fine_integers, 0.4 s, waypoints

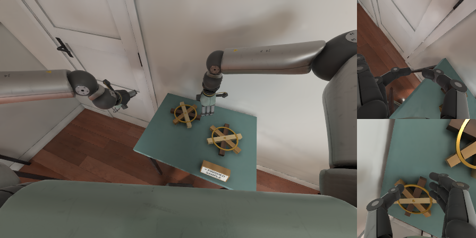R 581 -125 101, 18 -5 -98, -97 -16 -16, 54, tips 0 -37 145, 23 35 147, 0 35 147, -23 36 147. L 578 303 162, 70 9 -71, 43 -84 33, 20, tips 0 20 129, 23 -103 129, 0 -18 131, -23 -100 131. Base. Camera 127 5 635, 57 3 -82, 5 -100 0
58148,-12495,10121,-23271,19801,-2565,5411,0,-3655,14498,2303,3537,14656,0,3526,14710,-2303,3553,14686,57779,30321,16180,26569,8291,11312,1998,0,1971,12874,2303,-10277,12908,0,-1797,13088,-2303,-10021,13134,0,0,0

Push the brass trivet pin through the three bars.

56103,-23164,13606,-20639,18376,-6427,5934,0,-3968,14495,2303,3786,14655,0,3770,14709,-2303,3802,14686,57777,30245,16202,26577,8299,11314,1988,0,1990,12907,2303,-10215,12949,0,-1736,13080,-2303,-10315,12842,5,5,2
